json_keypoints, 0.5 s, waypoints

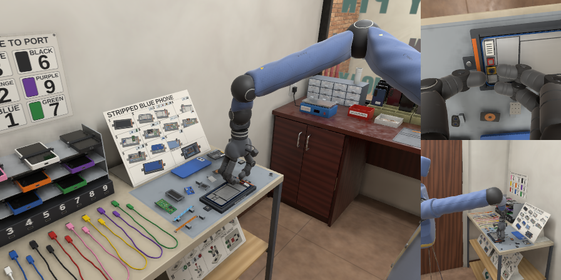R 749 -136 22, -1 1 -100, 5 100 1, 13, tips 0 -18 159, 15 17 160, -15 16 160. Base. Camera 84 557 636, 69 -58 -42, -65 -76 -1
{"arm": {"points": [749.8, -137.1, 141.7, 748.3, -152.3, 21.5, 749.8, -119.4, 21.9], "thumb": [0.0, -18.5, 158.6], "index": [15.2, 17.5, 159.9], "middle": [-15.2, 16.4, 159.9]}, "base": [0.0, 0.0, 0.000]}

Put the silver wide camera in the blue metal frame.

{"arm": {"points": [750.0, -137.2, 150.7, 748.5, -152.2, 30.5, 750.1, -119.3, 30.9], "thumb": [0.0, -18.6, 158.7], "index": [15.2, 17.1, 159.7], "middle": [-15.2, 17.5, 159.9]}}
